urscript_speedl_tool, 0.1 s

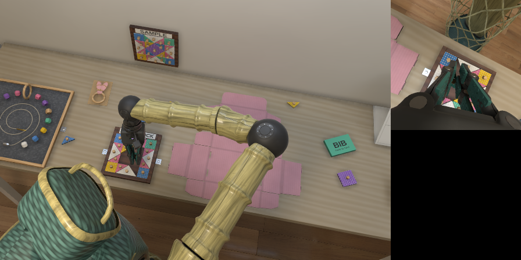R -182 1361 607, 0 93 -37, -100 0 1, 10. Base. Camera 2251, 3 88 47, 100 -3 0

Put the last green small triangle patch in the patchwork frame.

speedl(in_tool([0.031, 0.027, 0.116, 0.17, 0.02, -0.39]), a=5)
rq_move(240)
set_base([0.000, 0.000, 0.00])
